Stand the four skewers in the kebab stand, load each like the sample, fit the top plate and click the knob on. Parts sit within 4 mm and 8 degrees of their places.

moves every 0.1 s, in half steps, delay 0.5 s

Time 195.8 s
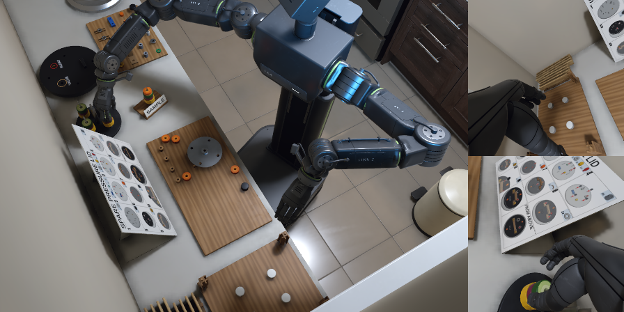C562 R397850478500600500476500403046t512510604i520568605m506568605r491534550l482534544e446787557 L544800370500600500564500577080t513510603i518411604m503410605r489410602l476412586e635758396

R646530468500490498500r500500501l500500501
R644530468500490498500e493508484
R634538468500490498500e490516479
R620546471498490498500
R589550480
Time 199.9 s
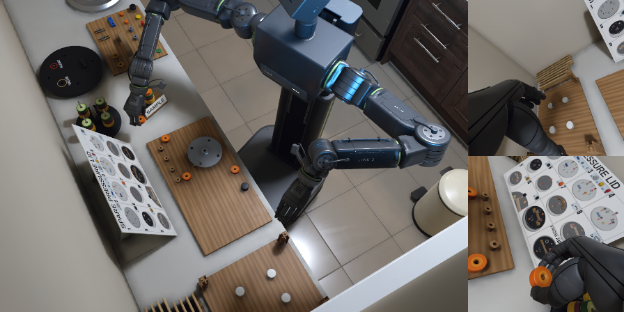C562 R415849475501600500457501410025t512520604i520558605m505558605r492534550l482533544e449784564 L545800370500600500564500577080t513510603i518411604m503410605r489410602l476412586e635758396

R355486542500542502500
R360494540500540502500
R384498534500534502500
R414500526500526502500
R449500516
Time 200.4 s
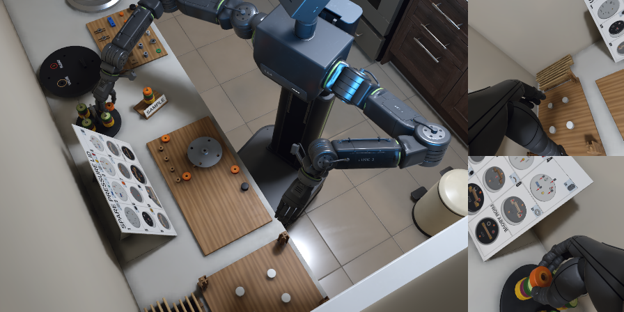C562 R387840483501600500434501425025t512520604i520558605m505558605r492535548l482534544e446784559 L544800370500600500564500577080t513510603i518411604m503410605r489410602l476412586e635758396

hold
R492498503502504504500
hold
hold
hold
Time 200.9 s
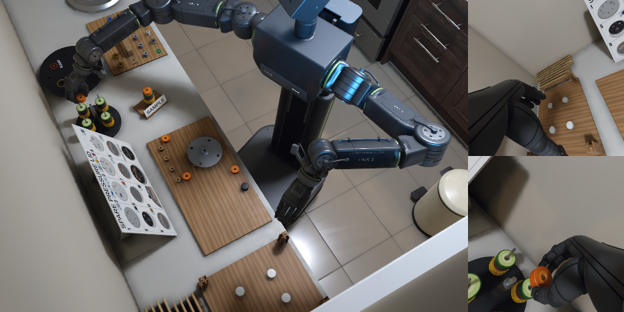C562 R364839489502600499419501441025t512520604i520558605m505558605r491535547l482535543e442786547 L544800370500600500564500577080t513510603i518411604m503410605r489410602l476412586e635758396

R502510500
R502520500
R502530500
R502538500
R502550500
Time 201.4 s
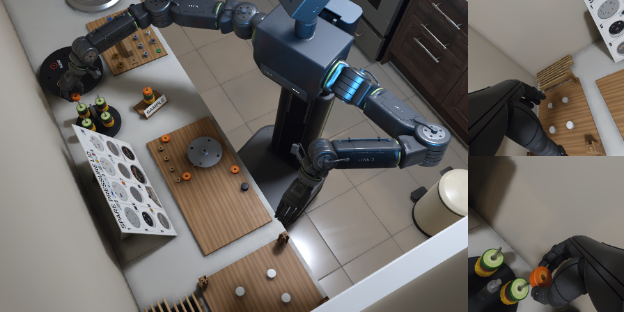C562 R362839490500600500418500443025t512520604i520558605m505558605r491535547l482535543e442786546 L544800370500600500564500577080t513510603i518411604m503410605r489410602l476412586e635758396

R502558500
R502556500
R502546502
R504530502
hold
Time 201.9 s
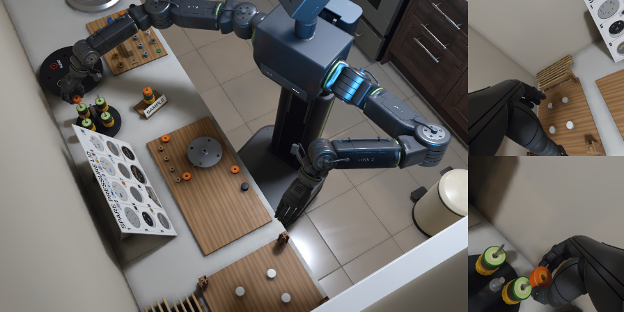C562 R362843490500600500418500443025t512520604i520558605m505558605r491535547l482535543e442788544 L544800370500600500564500577080t513510603i518411604m503410605r489410602l476412586e635758396

hold
hold
R502498500
hold
hold
